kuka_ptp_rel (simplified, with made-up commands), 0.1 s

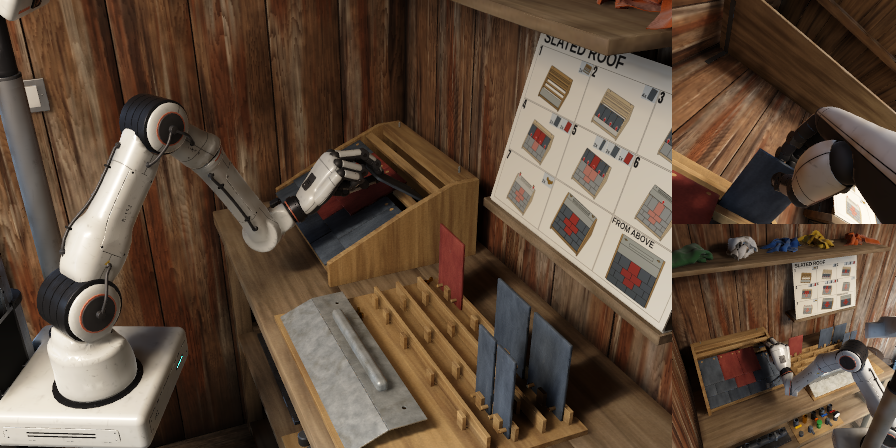R joints -54 32 116 62 -107 20, 581 512 239, 90 40 -19, 18 6 98, 1, tips 21 55 176, 33 77 178, 9 78 177, -15 61 80, -31 59 72. Torso joints 463. Base. Camera 647 -1070 928, -9 88 -46, 100 8 -4

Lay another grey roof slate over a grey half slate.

PTP_REL {A1 -0.17, A2 0.43, A3 0.16, A4 0.46, A5 -0.55, A6 0.48}
GRIP(0.0)
